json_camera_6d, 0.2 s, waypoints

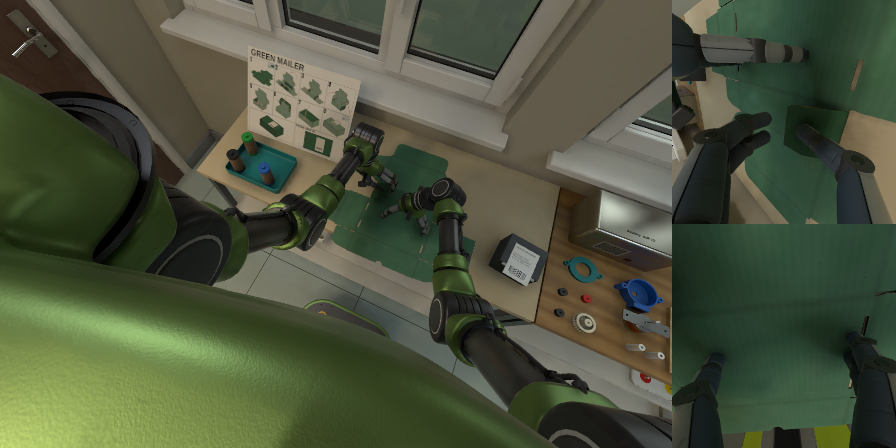R 236 -3 969, -2 46 89, 91 38 -17, 126, tips 0 -76 145, 12 74 147, -12 74 147. L 176 -125 975, 60 54 59, -69 -3 73, 28, tips 0 23 146, 12 -22 147, -12 -22 147. Base. Camera 909, 0 -39 -92
{"right": {"position": [0.236, -0.003, 0.969], "rotation": [0.413, -0.805, 0.426, 0.910, 0.376, -0.172], "gripper": 0.126, "thumb": [0.000, -0.076, 0.145], "index": [0.012, 0.074, 0.147], "middle": [-0.012, 0.074, 0.147]}, "left": {"position": [0.176, -0.125, 0.975], "rotation": [-0.415, 0.838, -0.354, -0.686, -0.034, 0.727], "gripper": 0.028, "thumb": [0.000, 0.023, 0.146], "index": [0.012, -0.022, 0.147], "middle": [-0.012, -0.022, 0.147]}, "base": [0.000, 0.000, 0.000]}

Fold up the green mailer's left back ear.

{"right": {"position": [0.236, 0.001, 0.975], "rotation": [0.412, -0.803, 0.431, 0.911, 0.377, -0.168], "gripper": 0.126, "thumb": [0.000, -0.075, 0.146], "index": [0.012, 0.069, 0.149], "middle": [-0.012, 0.074, 0.147]}, "left": {"position": [0.190, -0.109, 0.997], "rotation": [-0.416, 0.838, -0.352, -0.693, -0.042, 0.719], "gripper": 0.035, "thumb": [0.000, 0.030, 0.147], "index": [0.012, -0.022, 0.147], "middle": [-0.012, -0.022, 0.147]}, "base": [0.000, 0.000, 0.000]}
